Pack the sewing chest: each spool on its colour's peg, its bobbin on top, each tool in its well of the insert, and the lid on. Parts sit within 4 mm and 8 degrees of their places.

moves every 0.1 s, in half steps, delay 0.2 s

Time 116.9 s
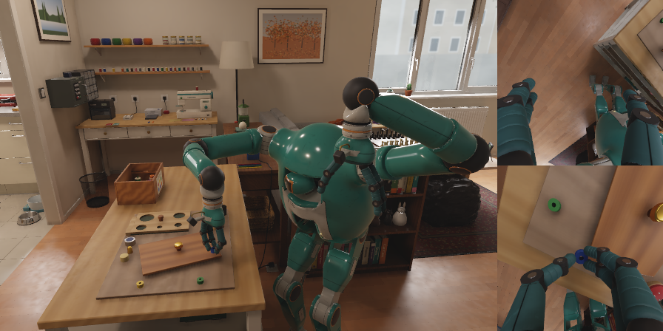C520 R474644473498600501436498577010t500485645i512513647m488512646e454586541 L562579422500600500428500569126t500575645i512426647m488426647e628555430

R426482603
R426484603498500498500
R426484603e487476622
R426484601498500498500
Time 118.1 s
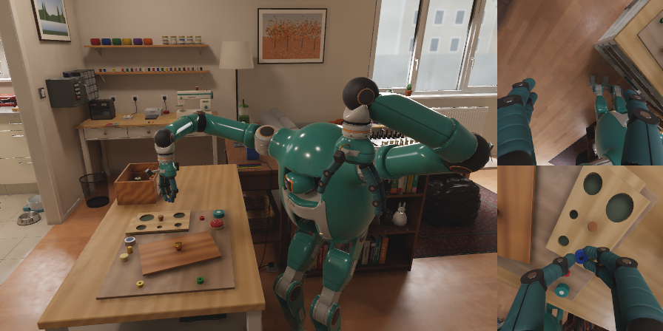C520 R425633541502600495436505577010t500485645i512513647m488512646e448574612 L562579422500600500428500569126t500575645i512426647m488426647e628554430

R424482603496498499500
R426482603
R425484605498500500500
R425484605
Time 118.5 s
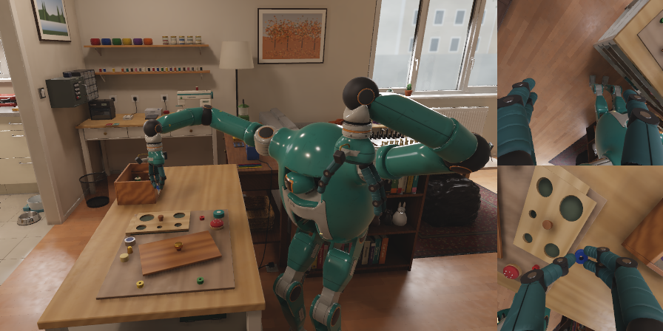C520 R409629563503600492435508576010t500485645i512513647m488512646e455569623 L562579422500600500428500569126t500575645i512426647m488426647e628554430

R426484601
R434488593500498500500
R443494580
R457506561
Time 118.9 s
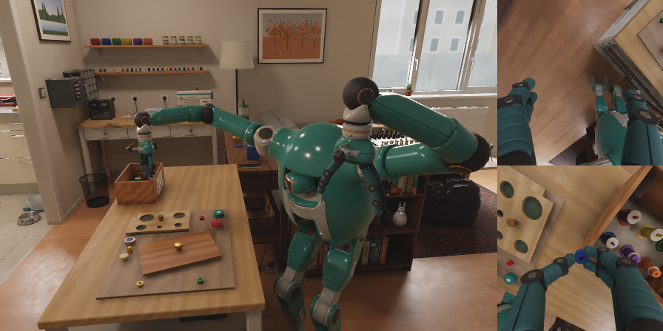C520 R394625585504600491436509576010t500485645i512513647m488512646e457568626 L562579422500600500428500569126t500575645i512426647m488426647e628554430

R472518537
R486514518
hold
hold
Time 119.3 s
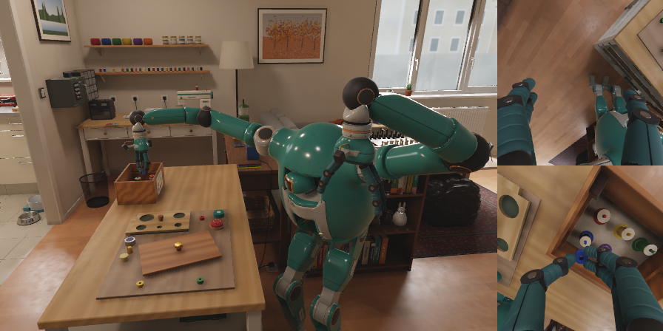C520 R386627597505600491435510575010t500485645i512513647m488512646e454571623 L562579422500600500428500569126t500575645i512426647m488426647e628554430

R500500500
R500502500
R498518502500498500500
R498536502498496502500
R500548500498496500500
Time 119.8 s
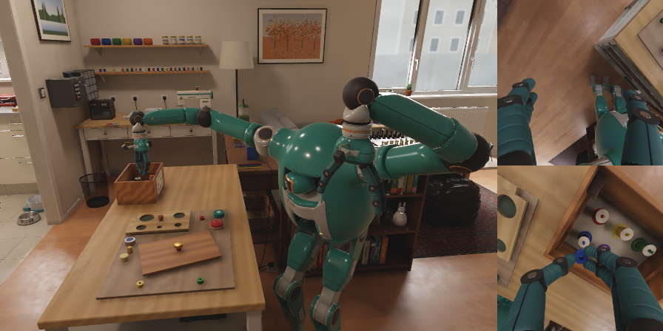C520 R385627597504600491435509575010t500485645i512513647m488512646e454572623 L562579422500600500428500569126t500575645i512426647m488426647e628554430

R500548500498496500500
R498544500
R500534500
R500526500
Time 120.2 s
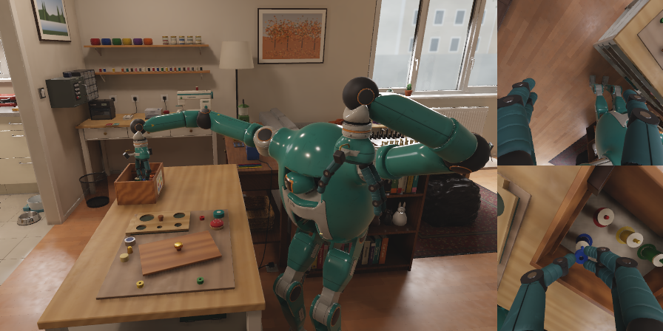C520 R385637597505599490433510573010t500485645i512513647m488512646e454574623 L562579422500600500428500569126t500575645i512426647m488426647e628554430

R500522500
R500520500
R500518500
R500512500
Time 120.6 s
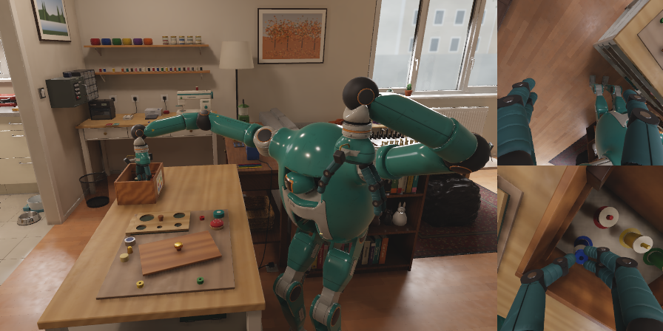C520 R385643597505599490433510573010t500485645i512513647m488512646e454575623 L562579422500600500428500569126t500575645i512426647m488426647e628554430

hold
hold
Rt500507498i500494498m500496499
Rt500502499i500498499m500499499
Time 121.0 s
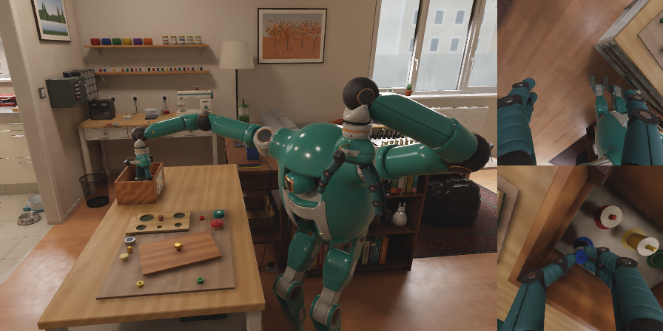C520 R385645597505599490433511573010t500485645i512513646m488512646e453576623 L562579422500600500428500569126t500575645i512426647m488426647e628554430

Rt500499500i500501500m500501500
R498496500t500498500i500502500m500502500
R500476500t500497500i500504500m500503500
R500448498t500497500i500505500m500505500
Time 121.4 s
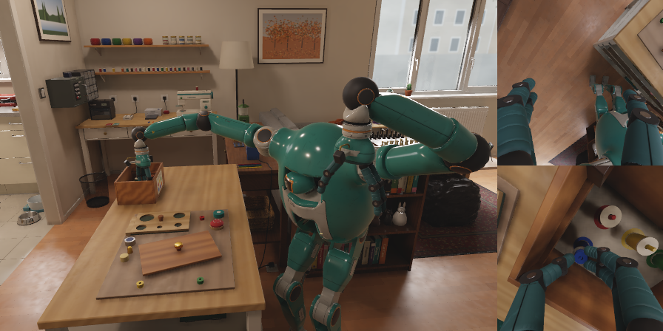C520 R385645597505599490433510573013t500483646i512514647m488513646e453576623 L562579422500600500428500569126t500575645i512426647m488426647e628554430

R501418494t500494499i500507500m500508500
R504408480t500496499i500505500
R511430437502502500500
R518466393504502501500t500499500
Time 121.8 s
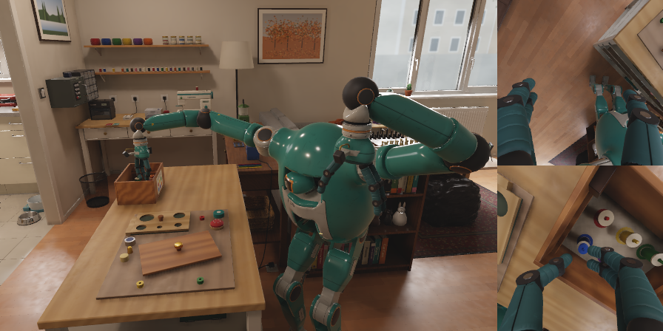C520 R385632596504599490433510573024t500478645i512520647m488519646e454573623 L562579422500600500428500569126t500575645i512426647m488426647e628554430

R520500371506502501500
R521520370506504501500
R521528370505506503500
R521528368505504503500e470522428
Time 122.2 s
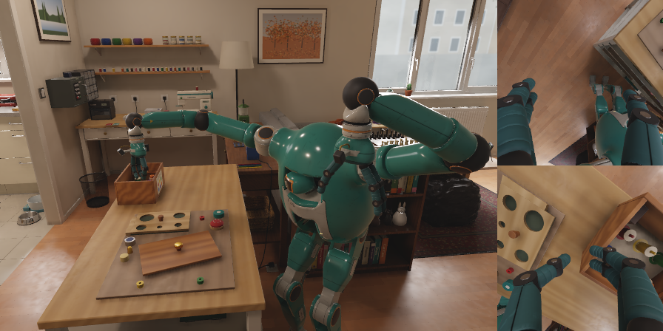C520 R389626574503600494434507575028t500477645i512522647m488522646e451574618 L562579422500600500428500569126t500575645i512426647m488426647e628554430

R521528370505504503500e472522419
R521528370505504503500e476524409
R523530370507504504500
R522528374505504503500
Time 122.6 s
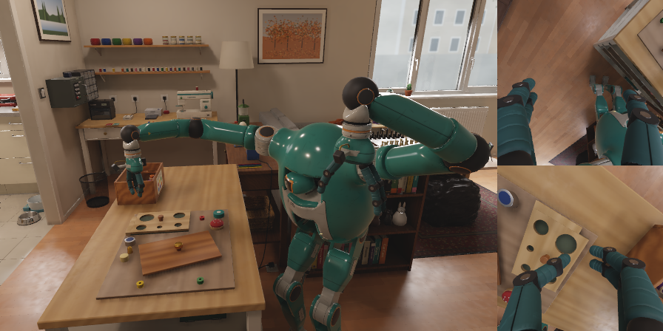C520 R393633545500600498437502577028t500477645i512522647m488522646e445579603 L562579422500600500428500569126t500575645i512426647m488426647e628554430

R520532382506504501500
R515528397
R511530427
R507532457500500502500
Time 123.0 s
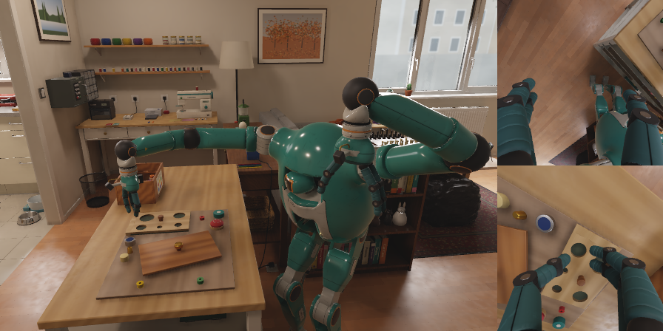C520 R397639519499600503439497579028t500477645i512522647m488522646e442585580 L562579422500600500428500569126t500575645i512426647m488426647e628554430

R502522480
hold
hold
hold
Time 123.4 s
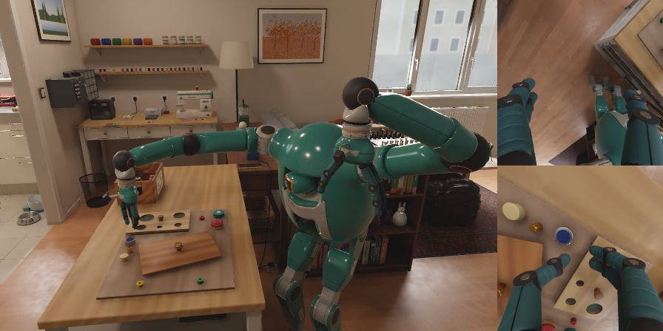C520 R398644510498600503439496579028t500477645i512522647m488522646e443588569 L562579422500600500428500569126t500575645i512426647m488426647e628554430

B501500504
B502501517
B504503534
B505504549
B506505560
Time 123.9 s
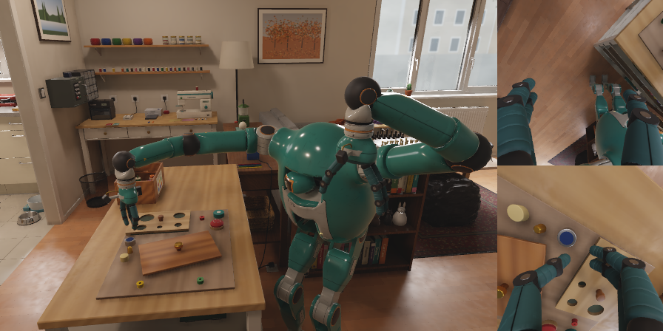C520 R399644507498600502437497578028t500477645i512522647m488522646e443588566 L565579422500600500427500568126t500575645i512426647m488426647e630554431

B507505565
B507505564
B507504558
B505504547
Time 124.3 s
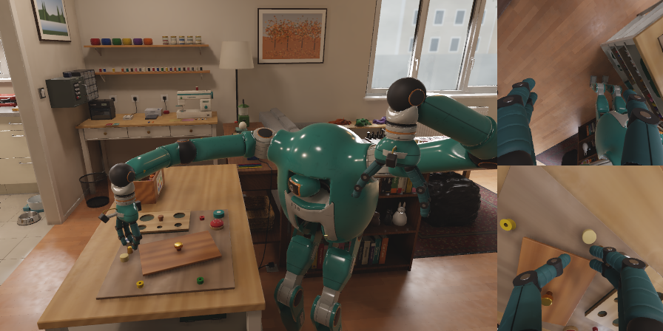C520 R410644474498600502425497566028t500477645i512522647m488522646e443588540 L588579418500600500416500555126t500575645i512426647m488426647e650554438

B503503531
B502501514
hold
hold
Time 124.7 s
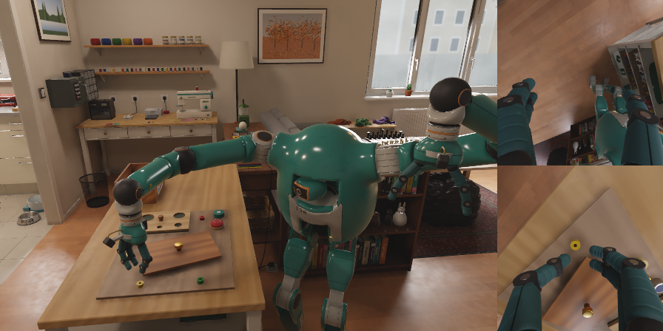C520 R423644447497600502416496554028t500477645i512522647m488522646e446588517 L607579418500600500409500542126t500575645i512426647m488426647e667554447

hold
hold
hold
R500500500
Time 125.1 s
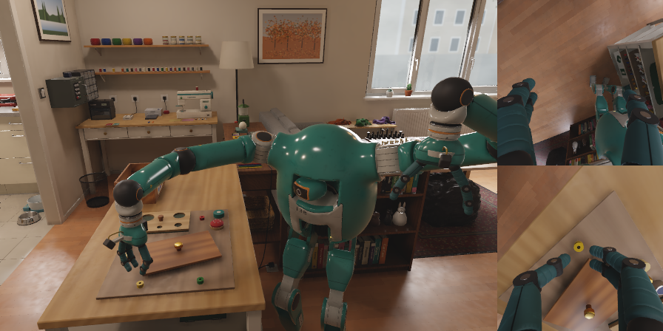C520 R423644447497600502416497554028t500477645i512522647m488522646e446588517 L607579418500600500409500542126t500575645i512426647m488426647e667554447

hold
hold
hold
R503516499
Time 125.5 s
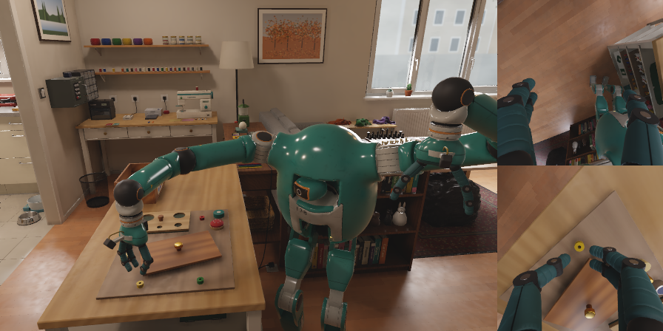C520 R423644447497600502416497554028t500477645i512522647m488522646e446588517 L607579418500600500409500542126t500575645i512426647m488426647e667554447

R503534499
R503548499
R500552500
R500544500
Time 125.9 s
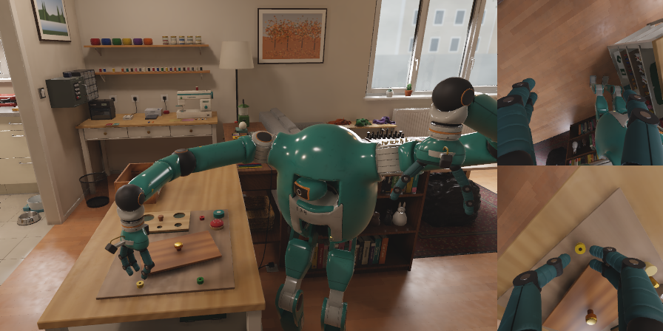C520 R424649447497600502416497554028t500477645i512522647m488522646e446589517 L607579418500600500409500542126t500575645i512426647m488426647e667554447

R500530500
R500514500
hold
hold
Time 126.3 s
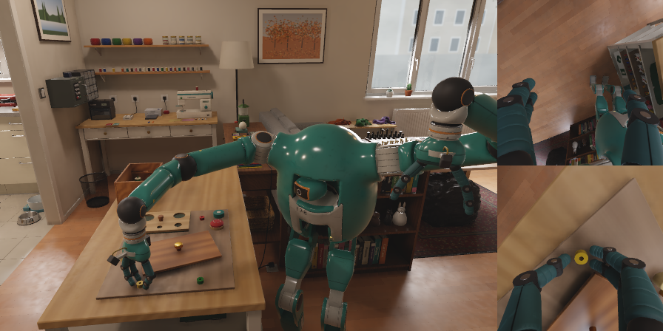C520 R424657446497600502416497554027t500477645i512522647m488522646e447594517 L607579418500600500409500542126t500575645i512426647m488426647e667554447

R499502502t500503501i500496500m500496500
R499500502i500495500m500495500
R499500502t500504500i500495500
Rt500505500i500495500m500495500
Rt500505500i500495500m500495500
R499500502t500505500i500495500m500495500
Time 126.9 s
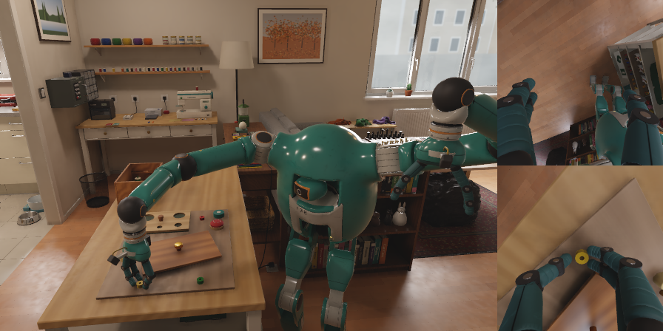C520 R424657446498600502416497554021t500479646i512518647m488518646e446594517 L607579418500600500409500542126t500575645i512426647m488426647e667554447

Rt500505500i500495500m500495500
Rt500501500i500499500m500499500
Rt500505498i500497499m500497499
Rt500508496i500494497m500495497
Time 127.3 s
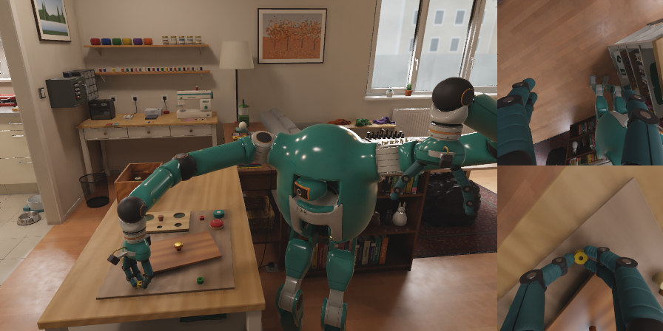C520 R424657447497600502416497554013t500483646i512513647m488513647e446594517 L607579418500600500409500542126t500575645i512426647m488426647e667554447

Rt500511496i500492497m500493497
R500498500m500493497
R499482502m500492497
R496464511
